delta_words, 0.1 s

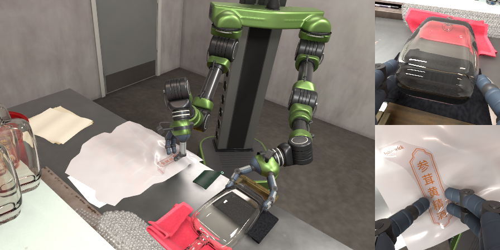R -2 625 761, -14 99 1, -48 -8 88, 21, tips 0 -19 145, 12 18 146, -12 19 146. L 223 598 559, -55 35 -76, -81 0 59, 103, tips 0 60 146, 12 -59 147, -12 -60 147. Camera 1403, 4 55 84, 100 -7 0

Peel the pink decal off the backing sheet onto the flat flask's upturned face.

R left 1 down 3 away 1 tipaway 0 close 14t500509497i500494498m500494498 L down 1 near 1 tipaway 0 close 15t500491501i500506502m500510502
